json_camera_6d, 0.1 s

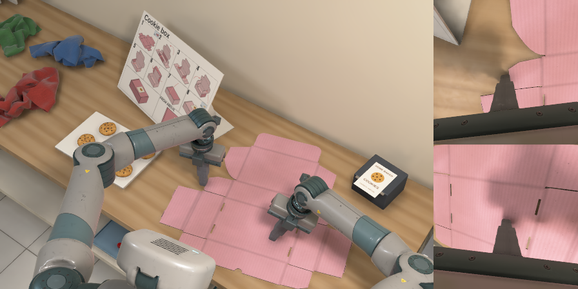R 165 262 1860, -30 54 79, 89 46 3, 0. L -41 112 2002, 1 66 75, 94 25 -23, 0. Base. Camera 1581, -2 -67 -75
{"right": {"position": [0.165, 0.262, 1.860], "rotation": [0.346, -0.709, 0.614, 0.888, 0.459, 0.030], "gripper": 0.000}, "left": {"position": [-0.041, 0.112, 2.002], "rotation": [0.340, -0.710, 0.617, 0.940, 0.249, -0.231], "gripper": 0.000}, "base": [0.000, 0.000, 0.000]}

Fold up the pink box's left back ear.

{"right": {"position": [0.164, 0.271, 1.870], "rotation": [0.346, -0.706, 0.618, 0.889, 0.458, 0.026], "gripper": 0.000}, "left": {"position": [-0.033, 0.100, 1.986], "rotation": [0.342, -0.710, 0.616, 0.940, 0.243, -0.241], "gripper": 0.000}, "base": [0.000, 0.000, 0.000]}
